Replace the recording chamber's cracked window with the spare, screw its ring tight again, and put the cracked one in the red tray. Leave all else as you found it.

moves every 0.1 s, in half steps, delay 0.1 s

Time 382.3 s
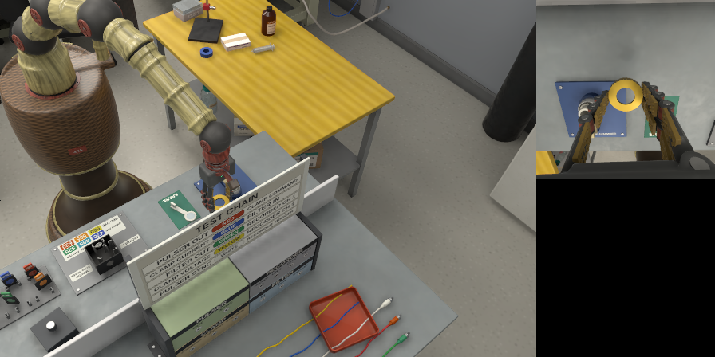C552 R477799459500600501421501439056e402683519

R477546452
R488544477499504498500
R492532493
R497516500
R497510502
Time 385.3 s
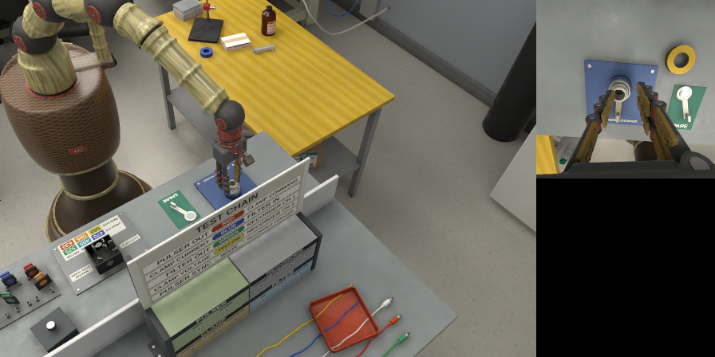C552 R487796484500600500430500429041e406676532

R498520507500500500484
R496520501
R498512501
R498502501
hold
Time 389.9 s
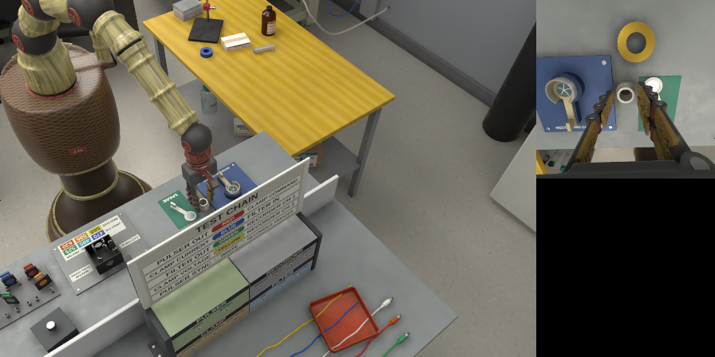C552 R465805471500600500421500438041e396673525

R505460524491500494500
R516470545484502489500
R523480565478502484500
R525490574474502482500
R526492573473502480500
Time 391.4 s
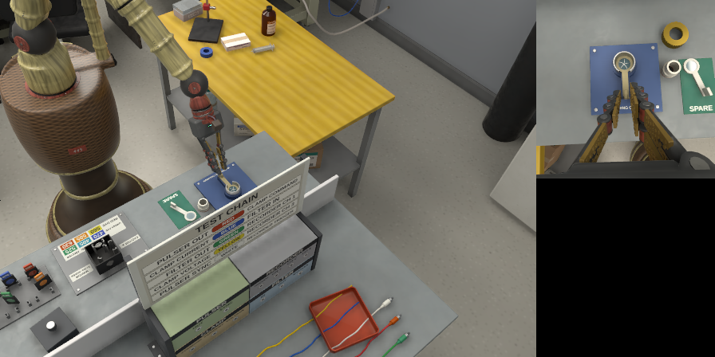C552 R477798500525591466420500440016e390660552

hold
R497500500
R497504500
R496510501500498500500
R497514502
R497516502
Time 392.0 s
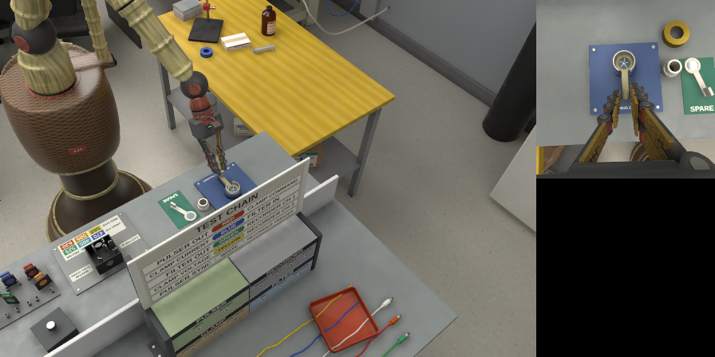C552 R477800500525591466421500439016e391661552

R498514501500500500484
R498508501
R498504501
hold
hold
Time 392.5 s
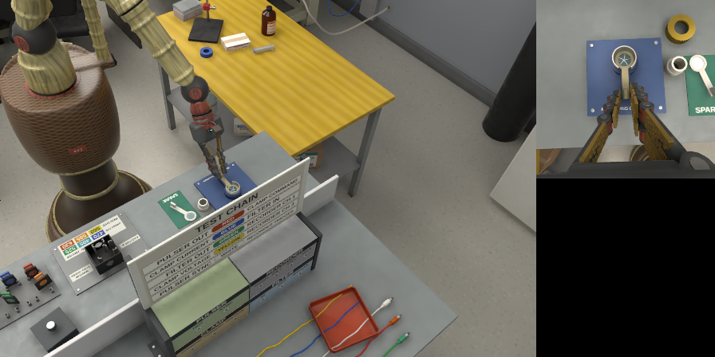C552 R477804500525591467421500439014e392663551

hold
hold
hold
hold
hold
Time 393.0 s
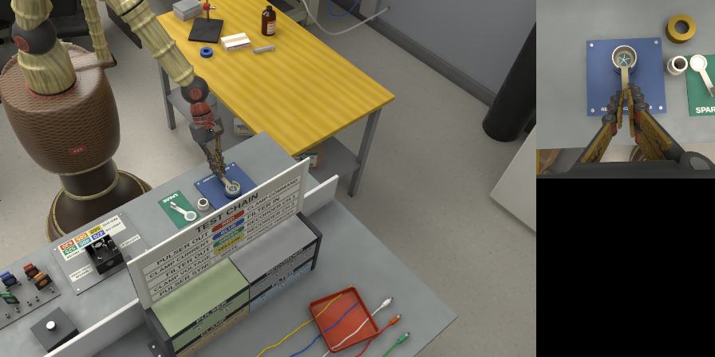C552 R477804500525591467421500439006e392663551

hold
R497488500
R496480501
R497472502
R498470504
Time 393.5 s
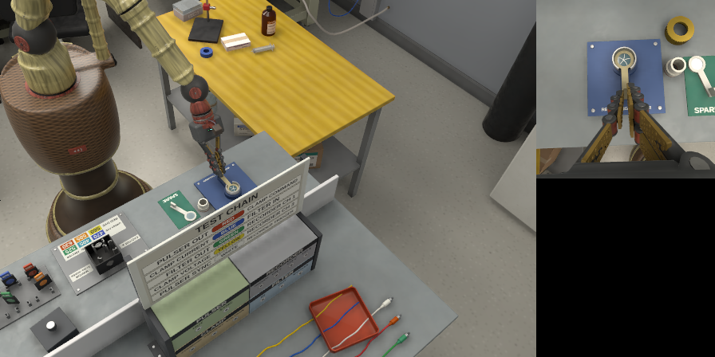C552 R477802500525591466421500439005e391661552

R507474512
R517484527
R536494553
R550504575
R559516586
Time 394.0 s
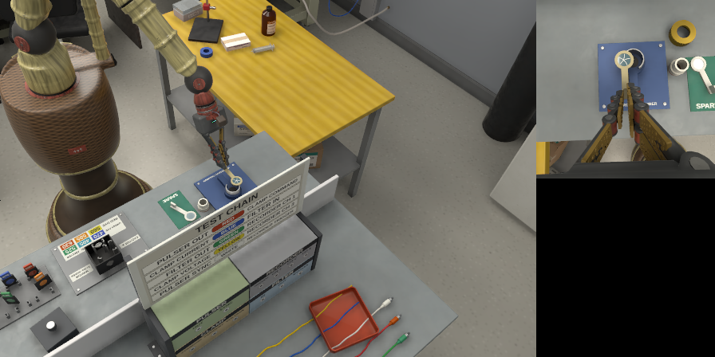C552 R481798506525591467421500439005e392660555

R556526583500498497500
R541536562
R524540539
R507532517
R501518504
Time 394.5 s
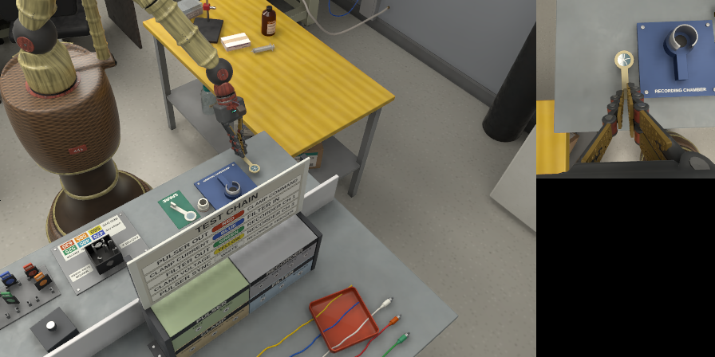C552 R494806524526591466421500439005e402669563

R497506500
R496500501500500500510
R497498502500500500508
hold
hold
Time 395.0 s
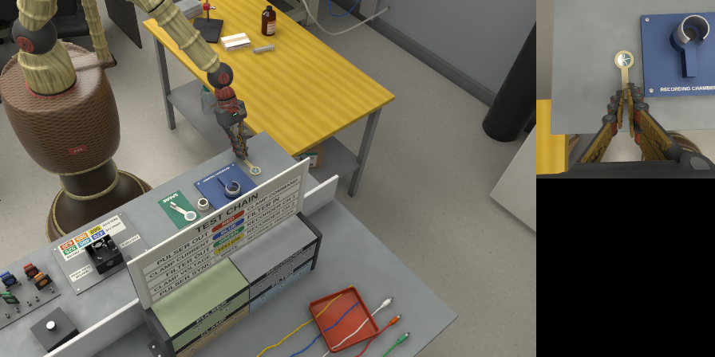C552 R494810525526591467421500439005e403671563

hold
hold
hold
hold
hold
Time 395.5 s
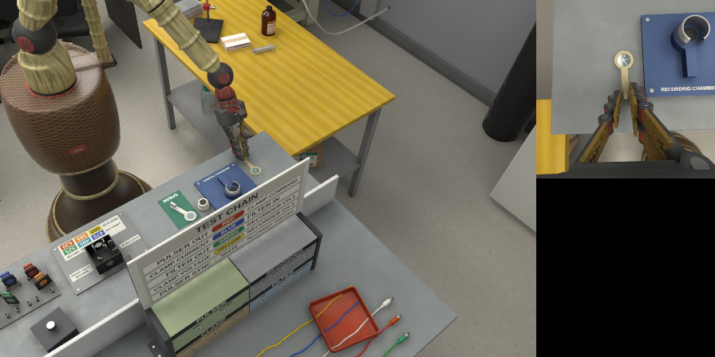C552 R494810525526591467421500439014e403671563

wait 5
R497482500
R496470498
R487464492
R470472480500496500500
R451482457500492500500
R432492436500488500500
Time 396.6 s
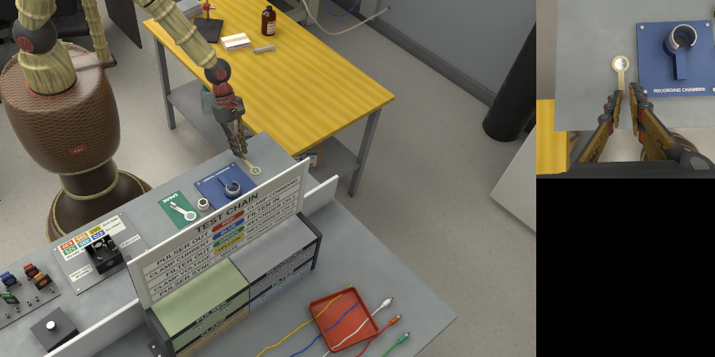C552 R491803521527591467422500437014e398665560

R422498428501486502500
R420498429501486502500
R423496430498486501500
R423498430498486501500
R423496430500488500500
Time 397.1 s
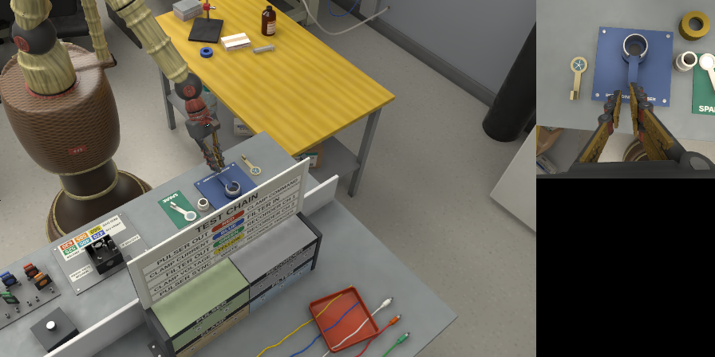C552 R471804502531591471431500427014e388658549

R426498433500488500500
R447498455
R471498477498496501500
R484494489
R486494491498498501500
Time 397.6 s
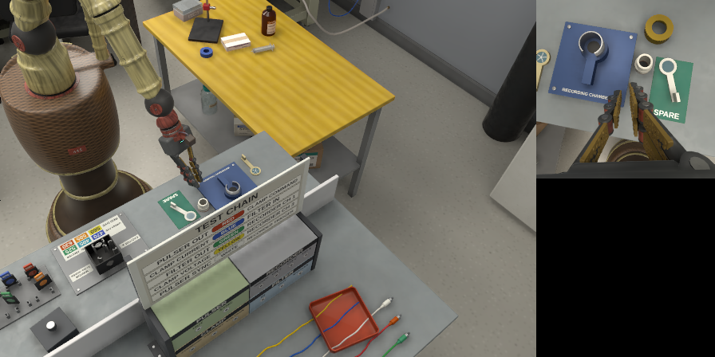C552 R458804489533591474437500422014e384654541

R484496489500498500500
R484498489500496500500
R486498488
R486496488500498500500
R486494488500498500500
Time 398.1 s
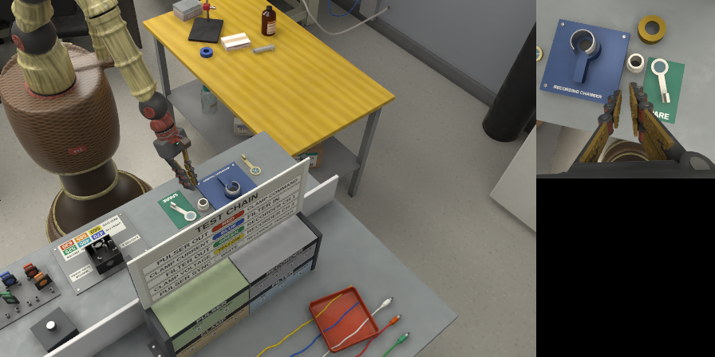C552 R454803486533591474439500421014e384652537

R485494486
R483496487500498500500
R482500489
R480500487500496500500
R482498486
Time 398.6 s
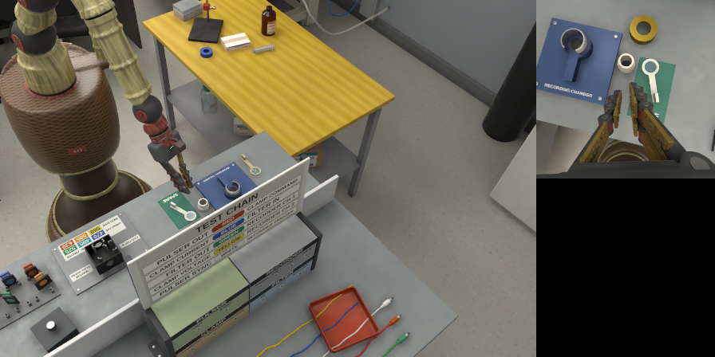C552 R451803482534591474440499420014e384650533

R482496486502496499500
R482496486502496499500
R482496486
R482496486503496500500
R482498486e494506482
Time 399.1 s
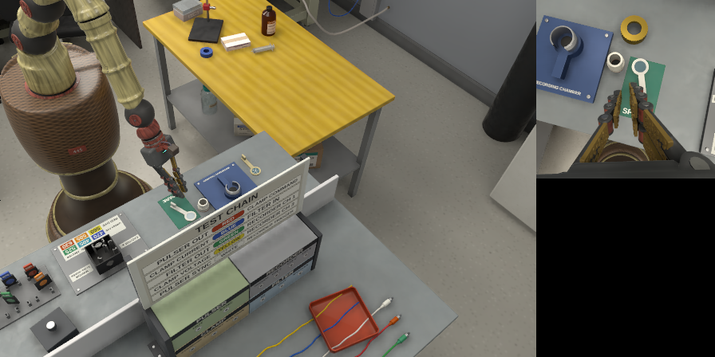C552 R446803478535590474442499418014e383649530

R484496485502496499500
R475498486
R473484477499496498500
R470498483500496500500
R483500487
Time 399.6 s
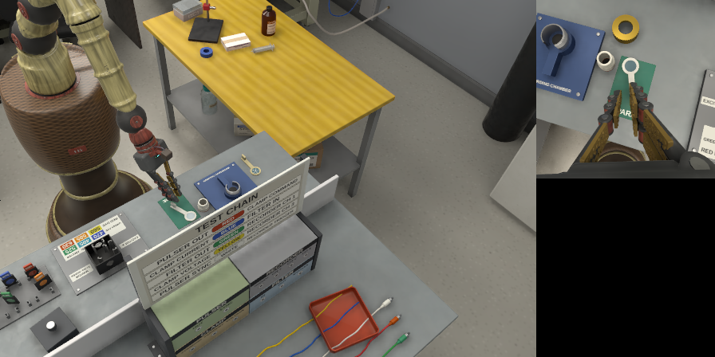C552 R441803473536591477445500416014e378649527

hold
hold
R496498505
hold
hold
